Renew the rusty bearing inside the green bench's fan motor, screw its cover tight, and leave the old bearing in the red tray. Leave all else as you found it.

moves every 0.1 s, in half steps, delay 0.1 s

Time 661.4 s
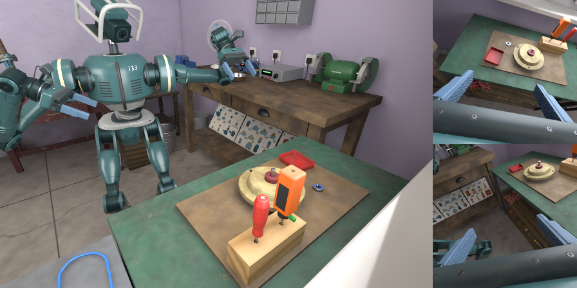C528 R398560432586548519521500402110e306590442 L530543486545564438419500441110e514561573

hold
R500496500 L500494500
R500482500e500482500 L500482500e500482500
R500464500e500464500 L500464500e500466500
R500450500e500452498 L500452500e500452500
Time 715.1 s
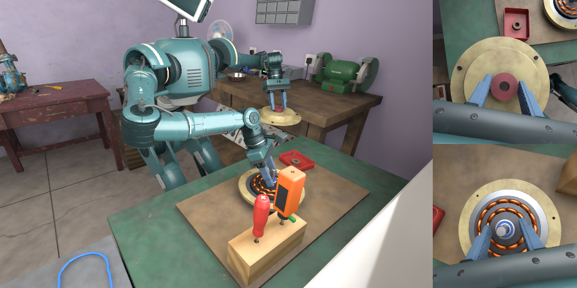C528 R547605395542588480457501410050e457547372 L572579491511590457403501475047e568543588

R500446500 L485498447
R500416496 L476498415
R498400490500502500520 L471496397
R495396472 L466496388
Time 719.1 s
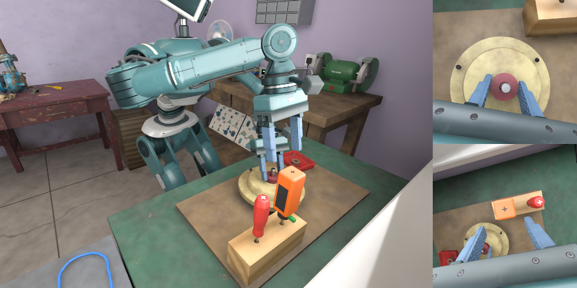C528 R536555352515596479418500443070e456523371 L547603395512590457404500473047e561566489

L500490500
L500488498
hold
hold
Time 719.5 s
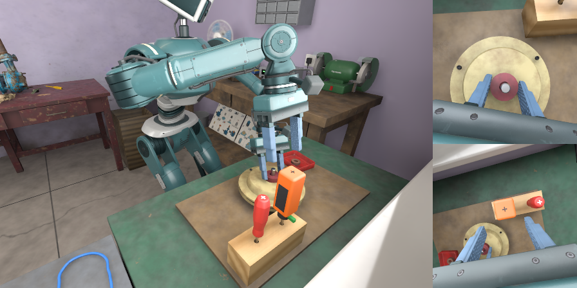C528 R536555352515596479418500443070e456523371 L547602395512590458404500473047e561565489

hold
hold
hold
hold
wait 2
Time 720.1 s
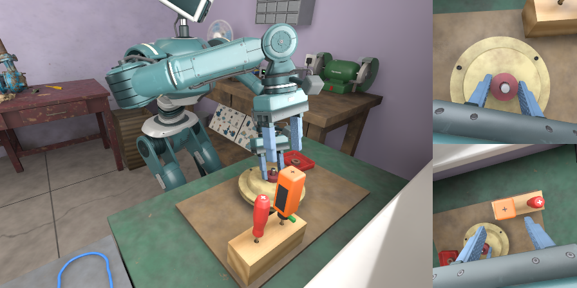C528 R536555352515597479418500443070e456523371 L547602395512590458404500473047e561565489

hold
L500498502500498500500
L502500502
L500504502
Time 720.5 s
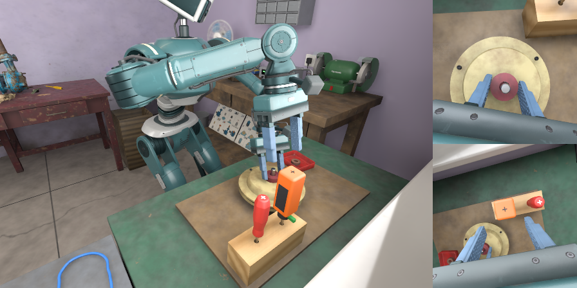C528 R536555352515597479418500443070e456523371 L547602395512590458404500472047e561565489

L500506500
hold
hold
hold
hold
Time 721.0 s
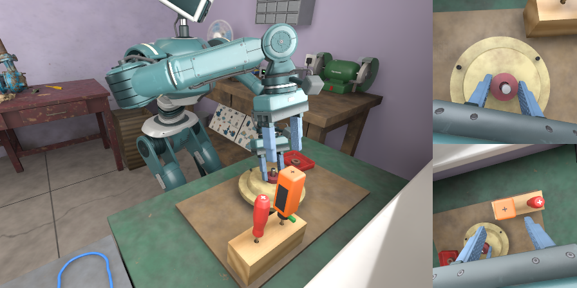C528 R536555352515596479418500443070e456523371 L547603395512590458404500472047e561566489

hold
L498500502
hold
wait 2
R504516492508502506500 L500500502500500498540
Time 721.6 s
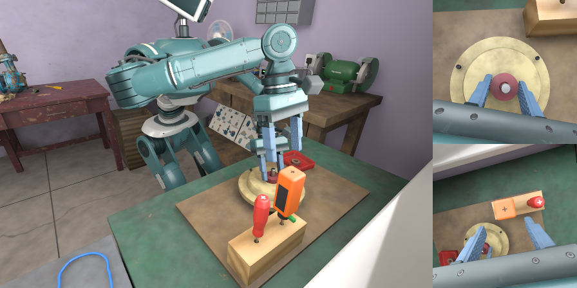C528 R536555352515596479418500443070e456523371 L547603395512590458404500472047e561566489

R509538482517502513500 L500500500500498500540
R513562473525502519500 L502500500500498500540
R515576471527504519500 L502496500500500500533
R511578477521504513500 L500474504
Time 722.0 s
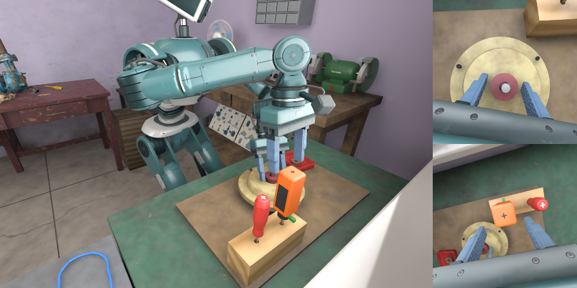C528 R538562349507599489417500444070e463525373 L547603395513590458404500471066e561566489

R507570488510502507500 L496452508e506488498
R502560494504500504500 L491434526
R502548498502500502460 L486432545
R500528498500500500460 L488442549
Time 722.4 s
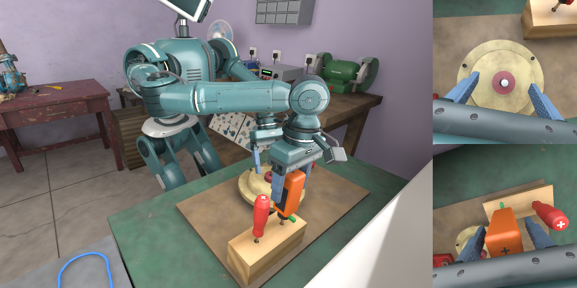C528 R539577346500600500416500445070e471531375 L546594398513590457404500471090e563564490

R500510500500500500460 L488458541
R500500498500500500460 L495476524
R500498500500500500460
R498498498498500500490
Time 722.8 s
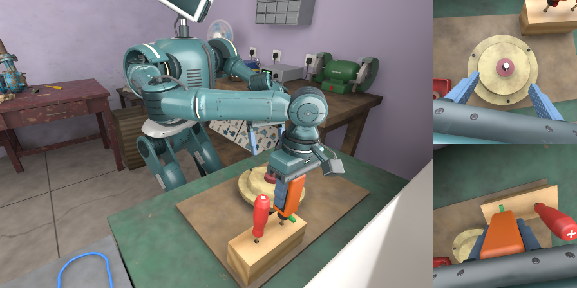C528 R540581346500600501416500445043e471533375 L544584406513589457404500471090e567561493

R498498498498500500490
R498498498498500500490 L498500500
hold
hold
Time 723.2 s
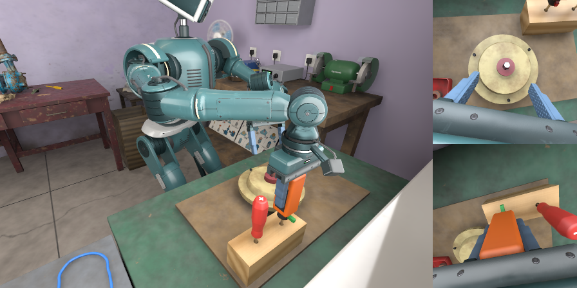C528 R540581346500600500416500445042e471533375 L544584406513590457404500471090e567561493

hold
hold
R498480498 L500492490488510503500
R498460498 L501486480474520503500
R500434498 L503480478466528504500
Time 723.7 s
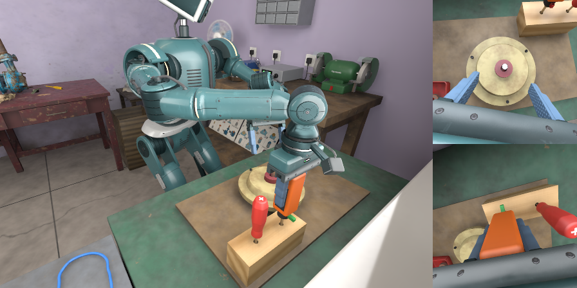C528 R539579346500600501416500445042e471532375 L544583405510587452403498476090e567562494

R500422500 L501476478462530504500
R500412498 L501476476460532506500
R500416504 L501476476462532506500
R497440528500488500500 L501476478462532504500
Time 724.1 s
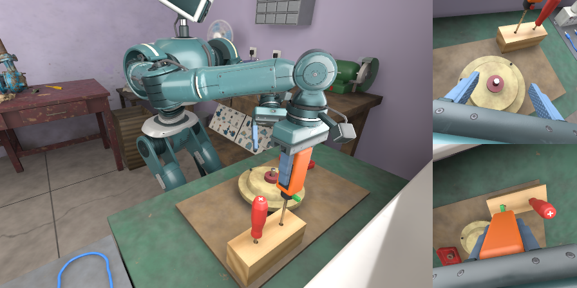C528 R539563346500600500416500445042e473525376 L544579400494571430400491499090e570567503

R495466554500474500500 L499476478462532504500
R492492574500464500500 L499476480462532506500
R492506582500460500500 L501474480462530506500
R490514585500458500500 L501474482460530504500
